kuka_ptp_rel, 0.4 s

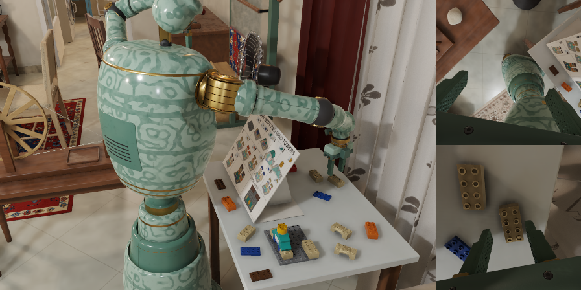R joints 80 42 -104 53 -106 72 -79, 572 -409 59, -1 -1 -100, 95 -33 -1, 46. L joints 131 54 -84 124 -105 134 -154, 351 222 487, 1 1 -100, 1 -100 -1, 110. Torso joints 333. Base. Camera -748 -947 932, 66 58 -49, 65 -76 -1

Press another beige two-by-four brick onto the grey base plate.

R: PTP_REL {A1 -0.25, A2 -0.24, A3 0.21, A4 -0.92, A5 0.45, A6 0.03, A7 -0.87}
